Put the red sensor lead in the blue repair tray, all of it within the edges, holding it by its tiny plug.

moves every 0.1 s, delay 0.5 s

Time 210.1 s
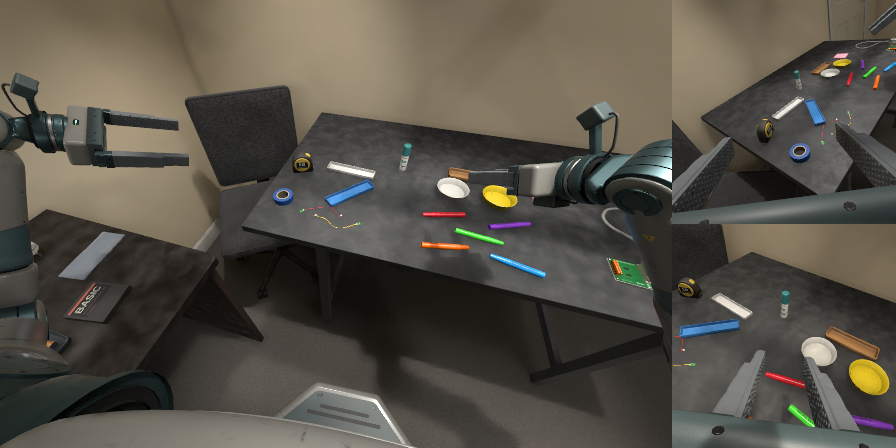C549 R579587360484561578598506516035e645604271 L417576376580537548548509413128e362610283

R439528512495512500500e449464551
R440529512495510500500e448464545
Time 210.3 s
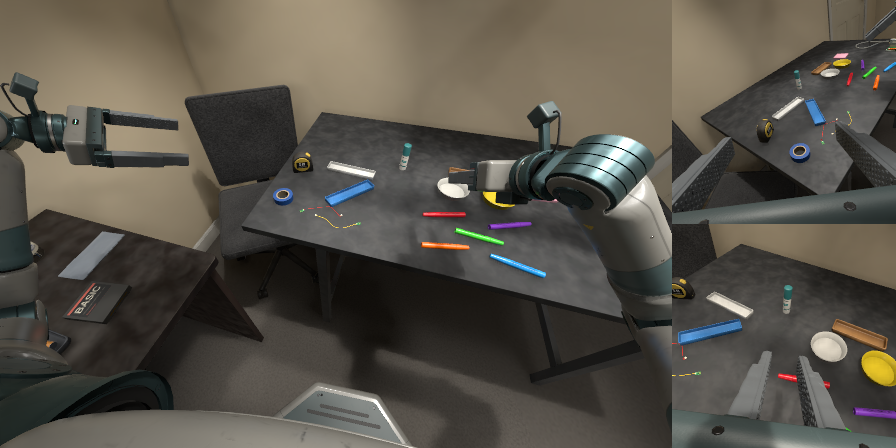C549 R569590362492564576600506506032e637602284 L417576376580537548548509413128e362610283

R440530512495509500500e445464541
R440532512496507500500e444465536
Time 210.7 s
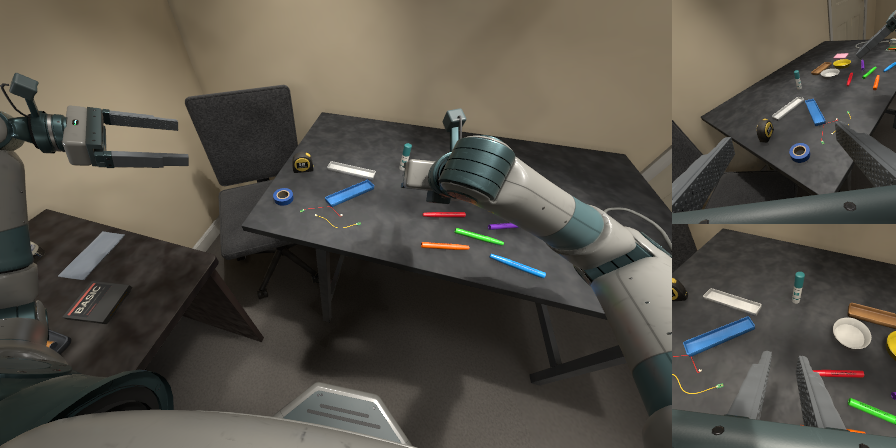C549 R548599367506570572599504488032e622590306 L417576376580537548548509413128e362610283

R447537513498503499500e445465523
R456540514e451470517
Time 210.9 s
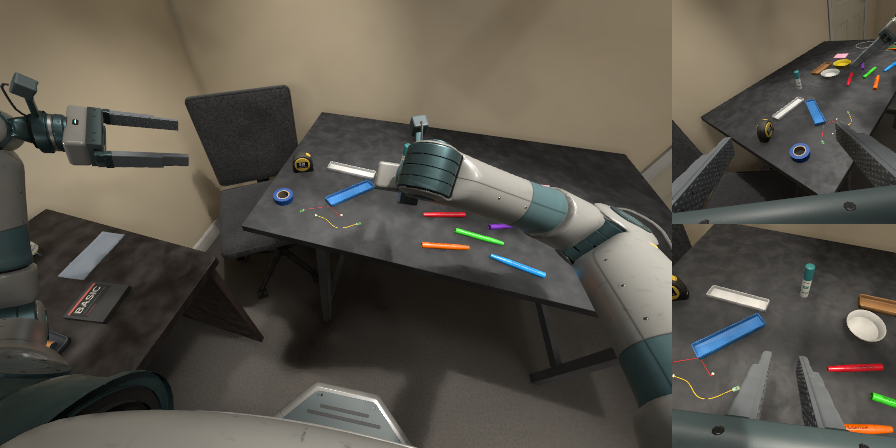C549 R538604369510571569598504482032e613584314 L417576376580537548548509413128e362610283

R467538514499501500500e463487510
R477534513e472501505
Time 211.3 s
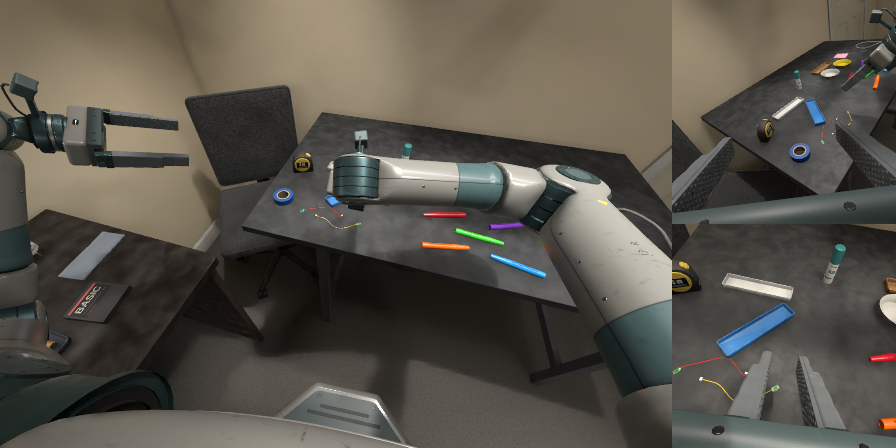C549 R518615374517574566597501474032e594573325 L417576376580537548548509413128e362610283

hold
hold
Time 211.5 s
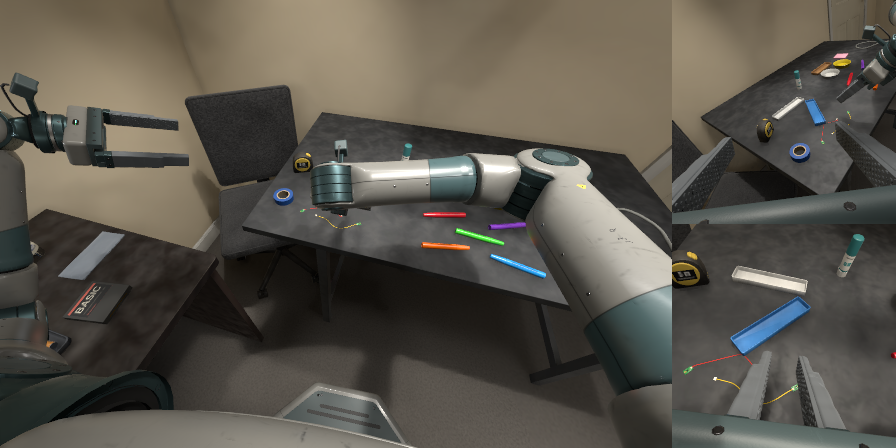C549 R511622376518574565596500473032e586567329 L417576376580537548548509413128e362610283

hold
hold
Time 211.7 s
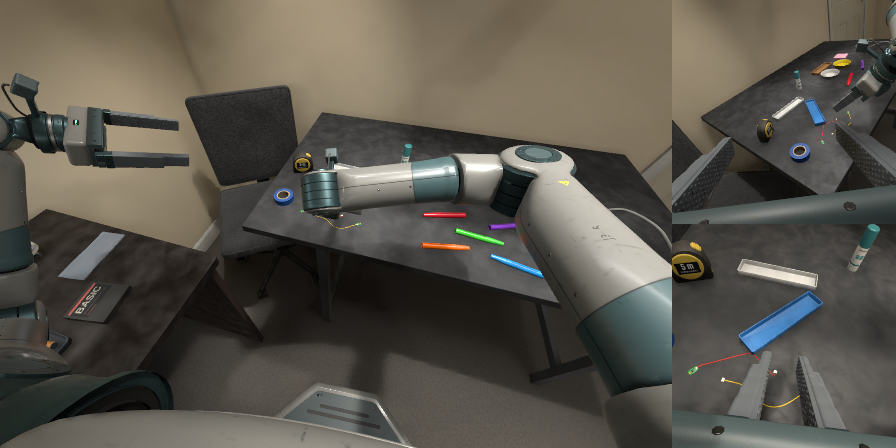C549 R508627379519574565596500472032e580566330 L417576376580537548548509413128e362610283

hold
hold
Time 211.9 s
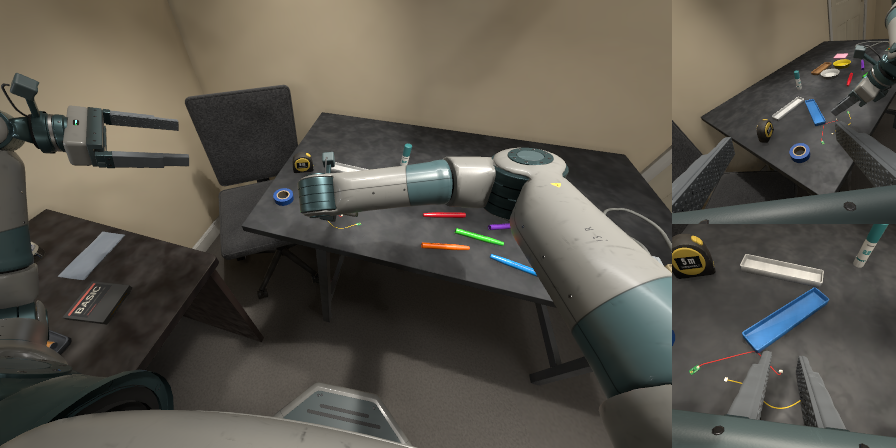C549 R506630379518574564596500473032e578568330 L417576375580537548548509413128e362610283

R501498498
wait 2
R501498499
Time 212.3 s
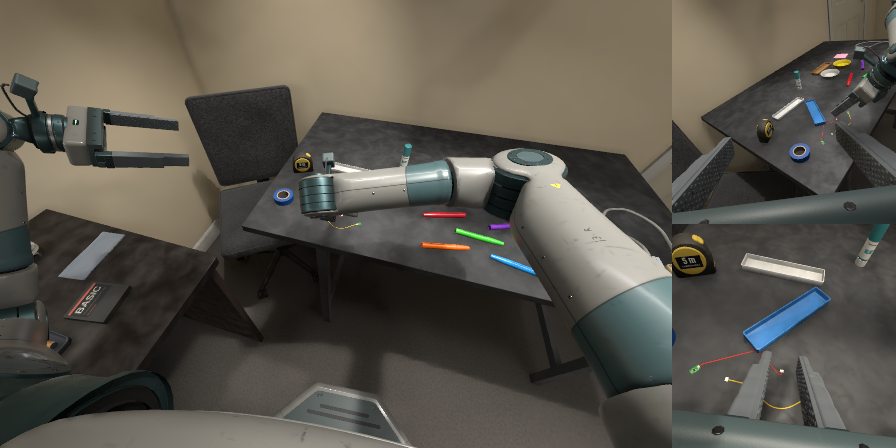C549 R506630379518574565596500473032e578568330 L417576376580537548548509413128e362610283

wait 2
R501500499500500500480
R502504500501500502500
R502510502501500504500
R503515503502500506500
R503518504502500506500
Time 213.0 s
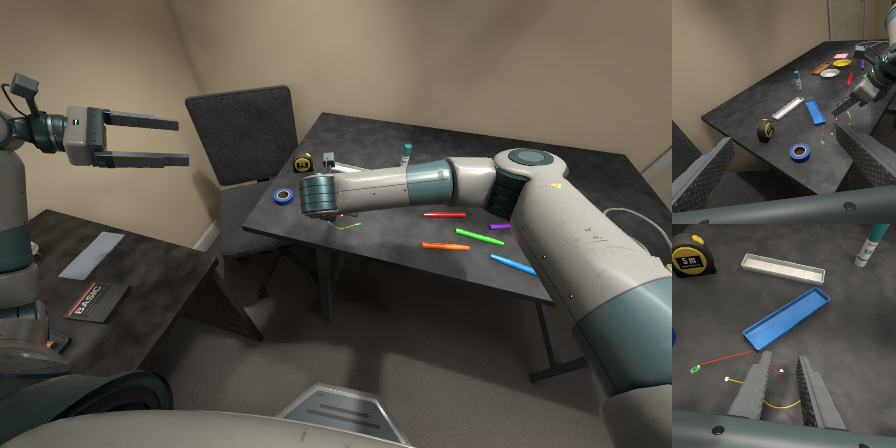C549 R506630379518574564596500473032e578568330 L417576376580537548548509413128e362610283

R503517503502500505500
R503514503501500504500
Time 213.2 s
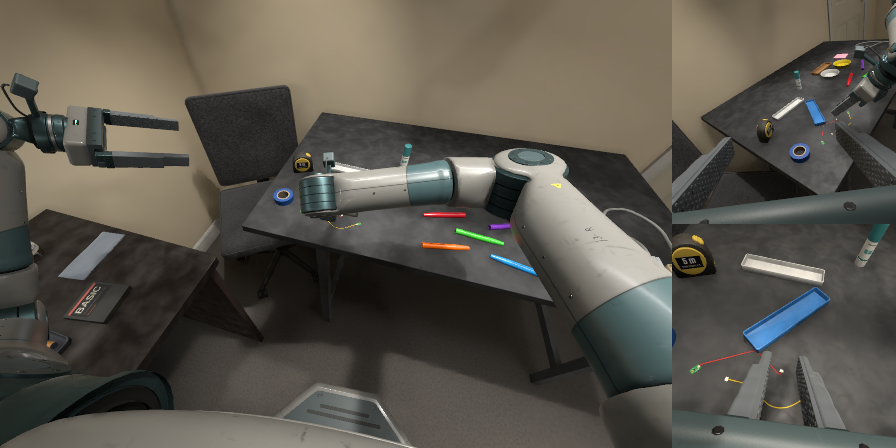C549 R506630379518574564596500473024e578568330 L417576376580537548548509413128e362610283

R502510501
R501506501
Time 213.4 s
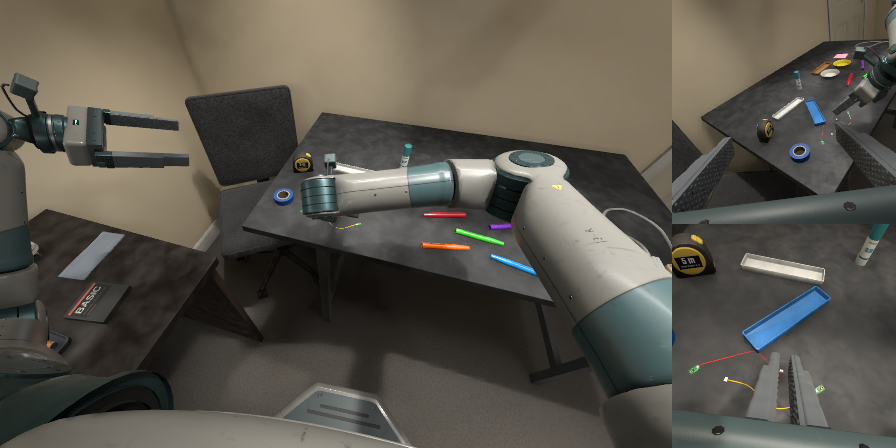C549 R507631380517574565596502473012e580569330 L417576376580537548548509413128e362610283

hold
hold
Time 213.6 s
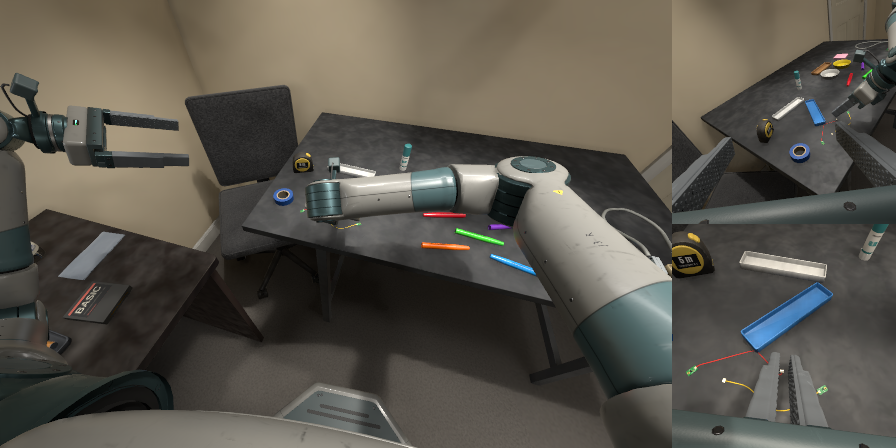C549 R507634380514574566596506473012e581572329 L417576376580537548548509413128e362610283

hold
R501499499500500500497
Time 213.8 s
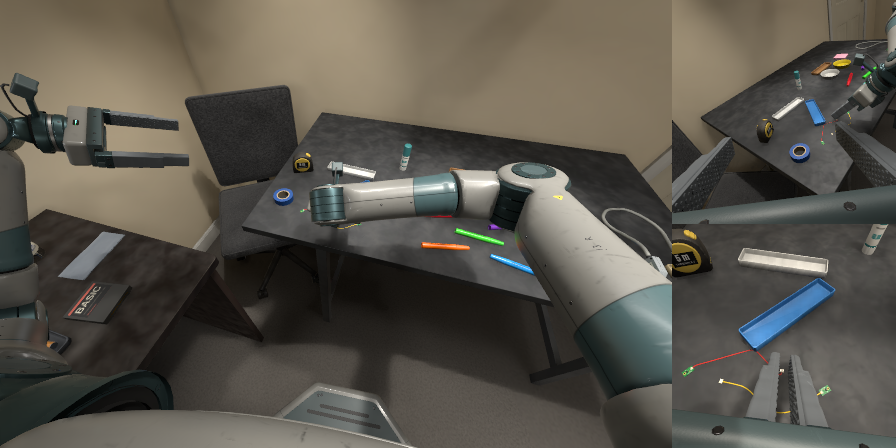C549 R507637381512574566596508473012e583574328 L417576376580537548548509413128e362610283

R501499499500500500497
R501499499500500500497
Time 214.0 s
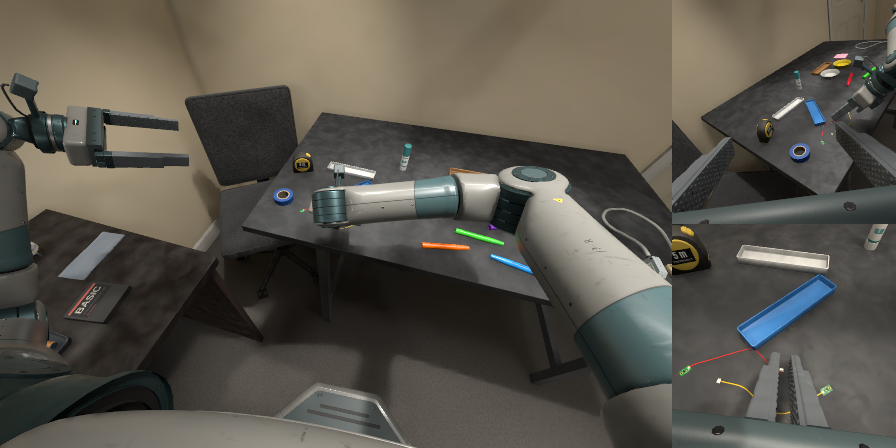C549 R508638381512574566596509473012e583575328 L417576376580537548548509413128e362610283

R500498499
hold
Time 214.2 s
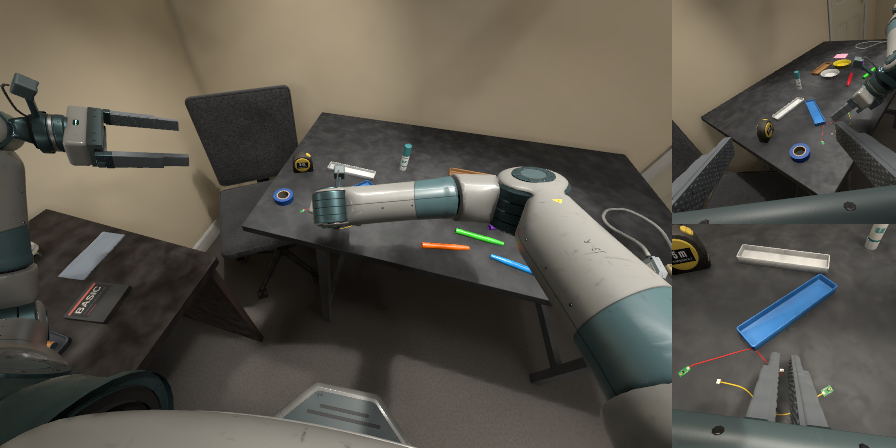C549 R508638382512574566596509473012e583575328 L417576376580537548548509413128e362610283

hold
R501499499500500500497
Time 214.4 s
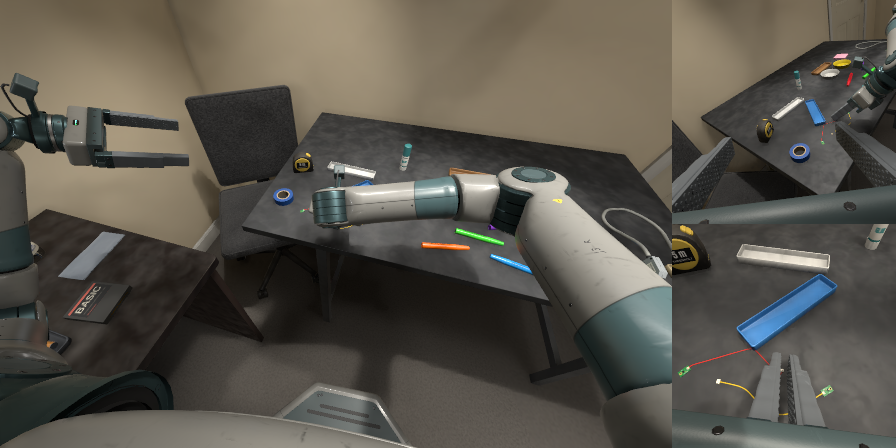C549 R508639382512574566596509473008e583575328 L417576376580537548548509413128e362610283

R501499499
R501497498
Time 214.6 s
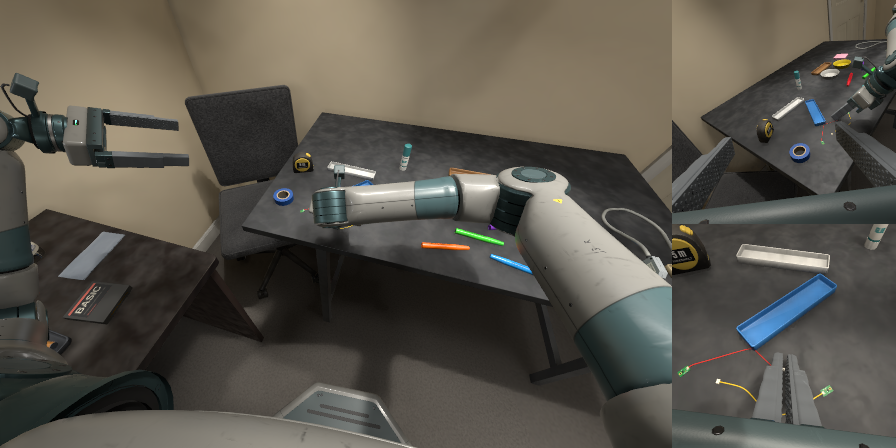C549 R508638382512574566596509473005e583575328 L417576376580537548548509413128e362610283

R500494497500500500505
R501489494
R501486492501499500500
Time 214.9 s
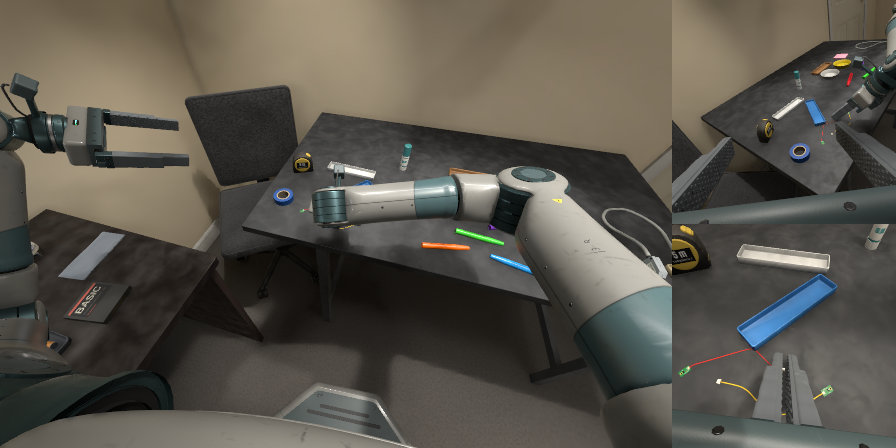C549 R507638382512574566596509473005e583575328 L417576376580537548548509413128e362610283

R499480493501497500500
R496475495502494499500
R492468498502490499500e506476503
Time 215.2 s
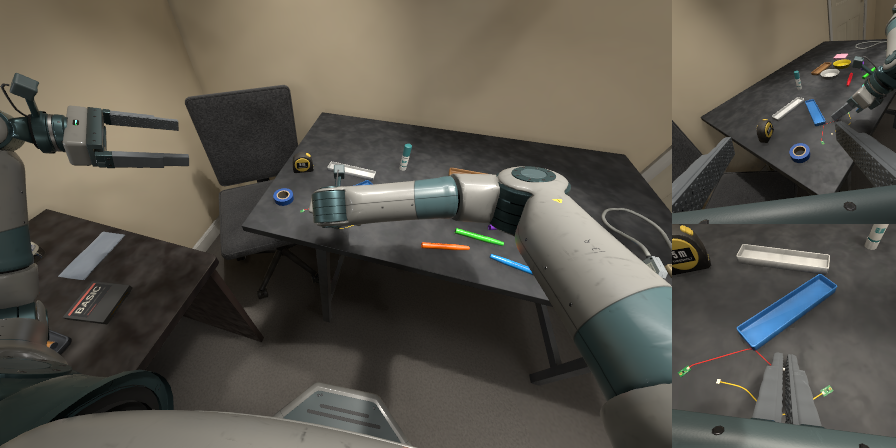C549 R508638382512574566596509473005e583575328 L417576376580537548548509413128e362610283

R489461501503487498500
R486453504503484498500
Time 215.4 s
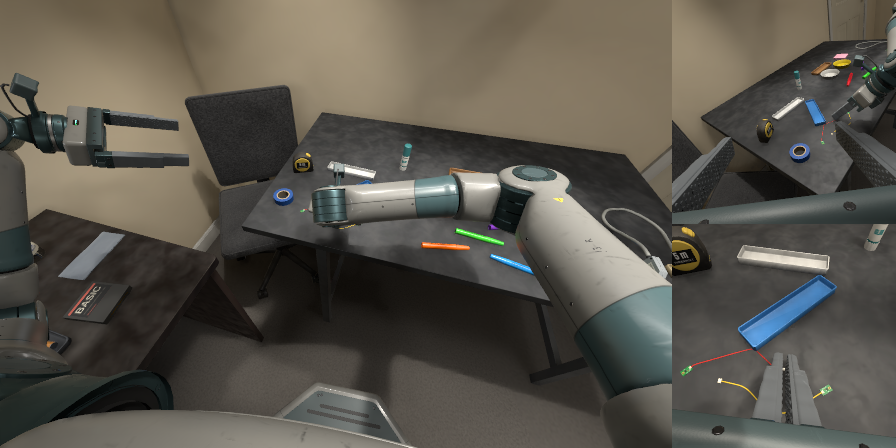C549 R507637381512574566596509473005e583574328 L417576376580537548548509413128e362610283

R483447507504481498500
R481444510504479498500e511460500
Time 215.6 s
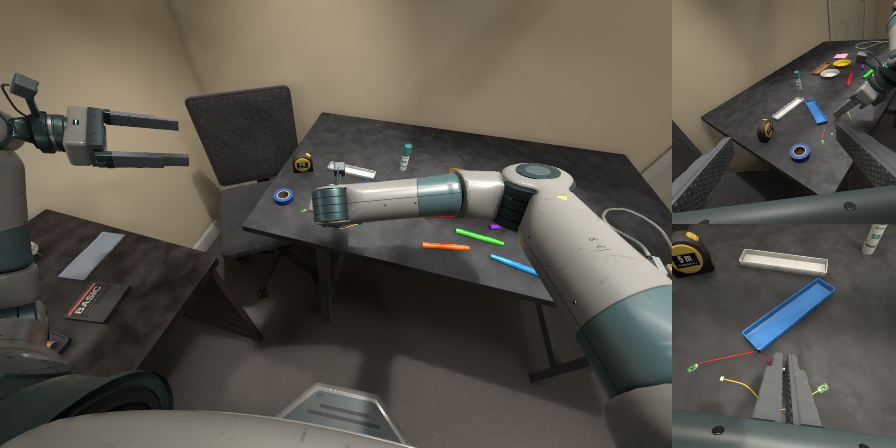C549 R507634380511574567596509474005e584573328 L417576376580537548548509413128e362610283

R481444513505478498500
R490451518505478498500
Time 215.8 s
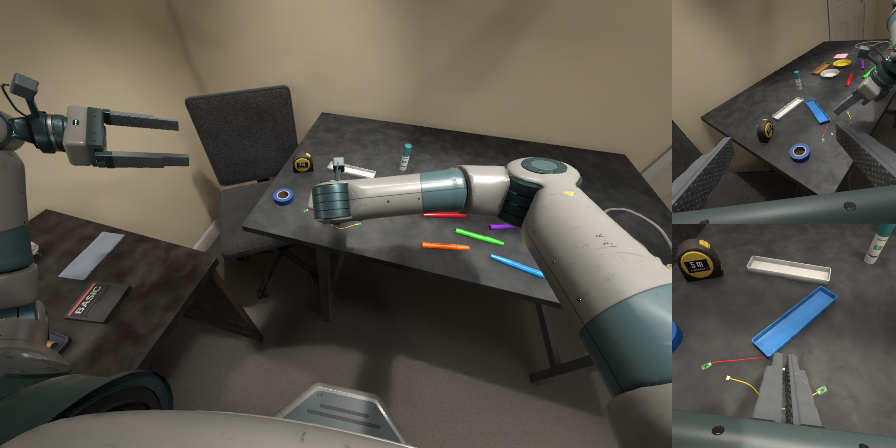C549 R506630379508573568597509479005e585570328 L417576376580537548548509413128e362610283

R502462523505478498500
R515476526505480498500
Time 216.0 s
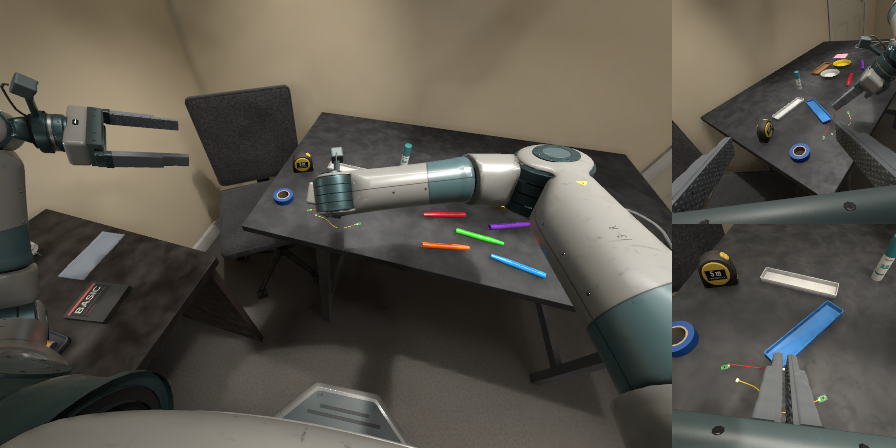C549 R504623380503572570599508487005e586564329 L417576376580537548548509413128e362610283

R525487526505482499500
R528496523504485499500e538497485
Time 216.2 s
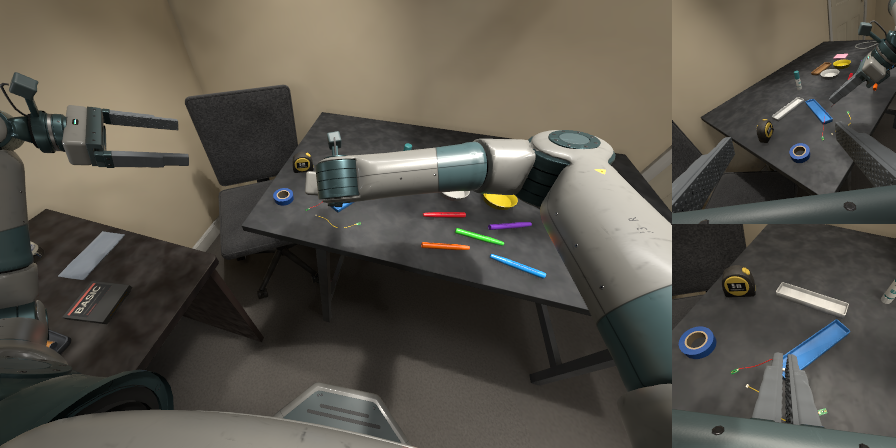C549 R501614382496570571600506499005e588558329 L417576376580537548548509413128e362610283

R526499520503488499500e533498486
R520499515502491499500
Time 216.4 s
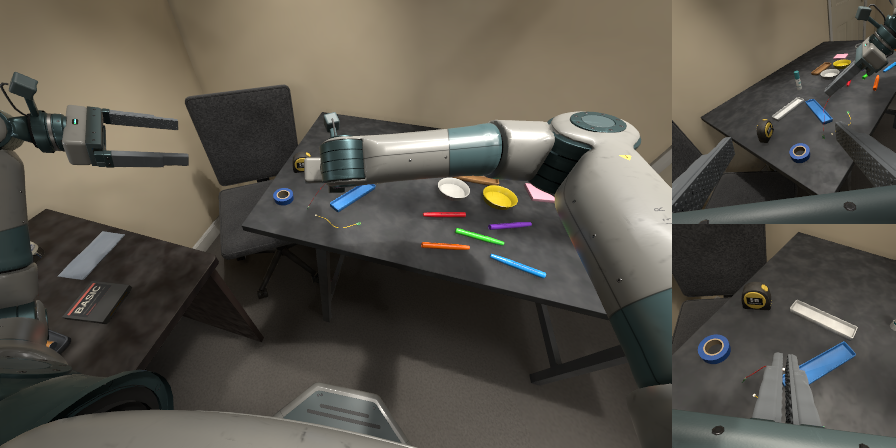C549 R498605384489568572599505511005e591552329 L417575376580537548548509413128e362610283

R515499510502493500500
R510499506501496500500
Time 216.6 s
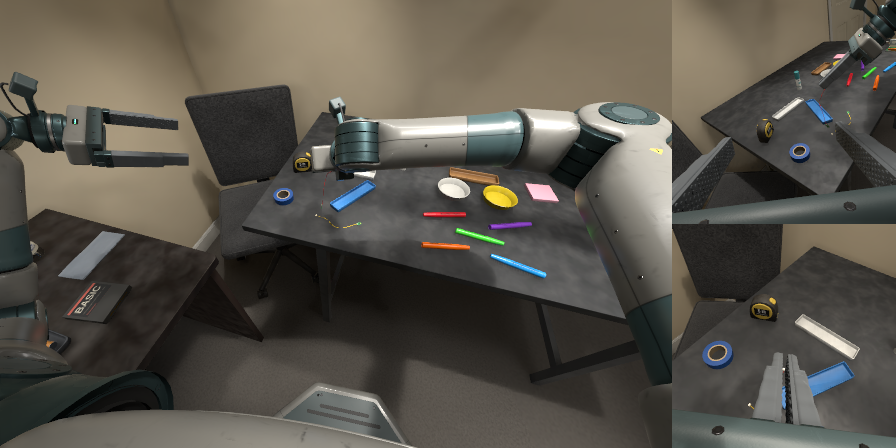C549 R500600389481567572597503523005e596549327 L417575376580537548548509413128e362610283

hold
R502499500
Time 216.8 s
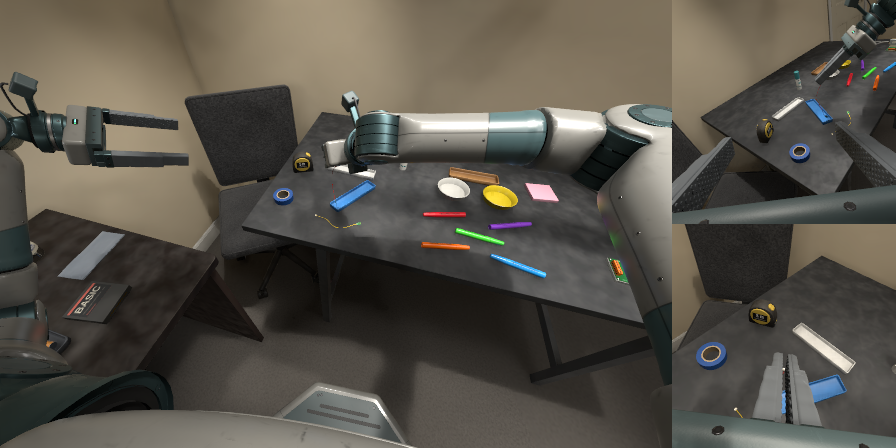C549 R504600393475565571595501532005e603549324 L417575376580537548548509413128e362610283

hold
hold
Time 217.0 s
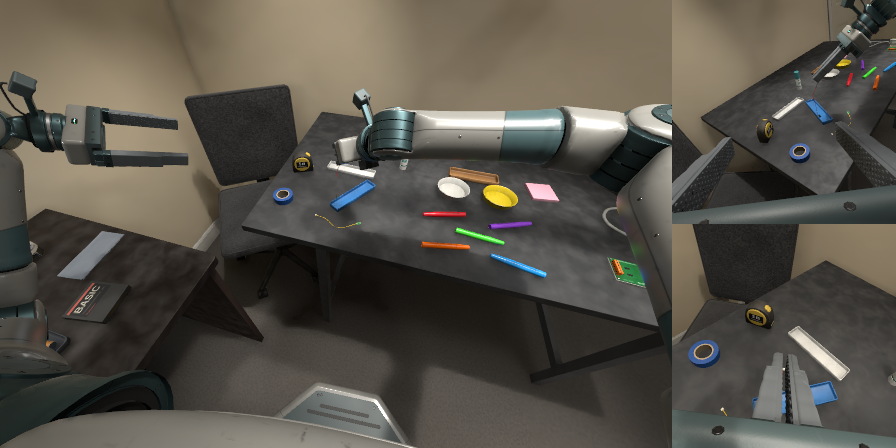C549 R507599396471565571593500538005e608547322 L417575376580537548548509413128e362610283

hold
hold
